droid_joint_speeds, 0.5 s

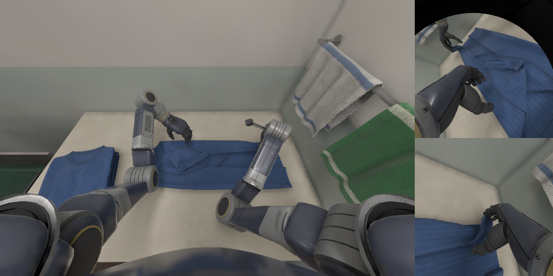R joints -48 32 71 102 -31 -74 -2, 505 -281 878, 0 0 -100, 87 -49 0, 89, tips 15 -5 124, 21 99 125, 4 99 125, -13 98 122, -27 95 107. L joints 4 41 0 66 39 -115 -94, 502 138 887, 0 0 -100, 25 97 0, 59, tips 15 -10 124, 21 -84 125, 4 -84 125, -13 -85 121, -27 -87 109. Torso joints 603. Base. Head 0 54. Camera 108 0 1454, 58 0 -82, 0 -100 0

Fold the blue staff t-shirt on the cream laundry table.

[0.02, 0.01, -0.01, -0.03, -0.01, 0.01, -0.01, 0.08, 0.000, 0.000, 0.000, 0.000, 0.000, 0.000, -0.001, -0.002, 0.000, 0.000, 0.000, 0.000, 0.000, 0.000, 0.000, 0.00, 0.01, 0.00, -0.03, 0.00, 0.01, -0.01, 0.38, 0.000, 0.000, 0.000, 0.000, 0.000, 0.000, 0.000, 0.000, 0.000, 0.000, 0.000, 0.000, 0.000, 0.000, 0.000, 0.000, -0.157, 0.051, 0.000, 0.00, 0.00]
